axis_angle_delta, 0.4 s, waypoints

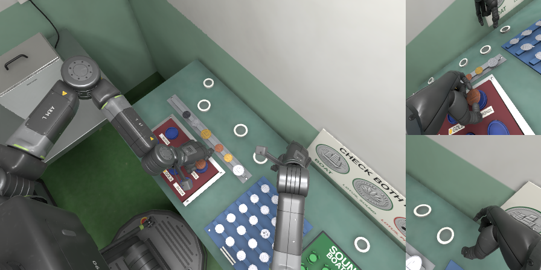R 644 -113 82, -4 24 -97, 99 16 0, 48, tips 15 4 124, 15 90 124, 6 43 74, -10 40 66, -21 39 59. L 442 58 34, 0 -7 -100, -100 1 0, 21, tips 17 -21 107, 17 -71 108, 6 -44 66, -10 -42 59, -22 -40 54. Base. Camera 337 -203 911, 19 35 -92, 76 -64 -9

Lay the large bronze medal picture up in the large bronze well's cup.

right position: 0.0 0.0 0.0; thumb: 0.0 0.0 0.0; index: 0.0 0.0 0.0; middle: 0.0 0.0 -0.1; ring: 0.0 0.0 0.0; little: 0.0 0.0 0.0
left position: -0.1 0.0 -1.6; rotation: 0.27 0.96 -0.07 0.1; gripper: 0.6; thumb: 0.0 -0.2 -0.1; index: 0.0 0.3 -0.1; middle: 0.0 0.0 0.0; ring: 0.0 0.0 0.0; little: 0.1 0.0 0.0
